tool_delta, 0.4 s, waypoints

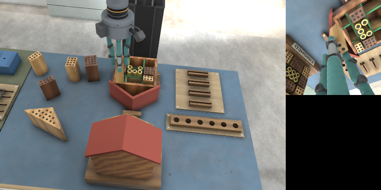R -49 627 583, 1 99 -10, -8 10 99, 38. Base. Camera 1666, 5 81 58, 100 -6 0

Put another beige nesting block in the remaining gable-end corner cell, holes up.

R498530498498502518491 B500500500
